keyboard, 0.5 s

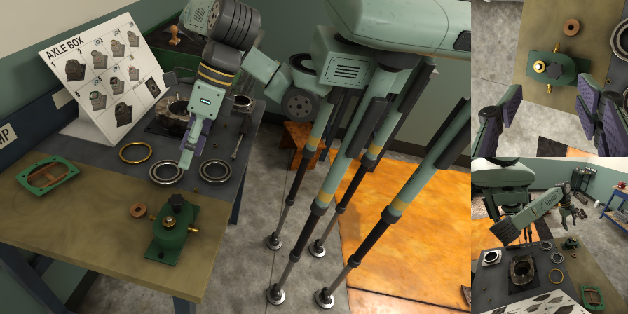R -57 364 406, -27 92 -27, 6 30 95, 60. Base. Camera 573, 7 67 74, 100 -10 0

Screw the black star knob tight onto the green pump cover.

esc
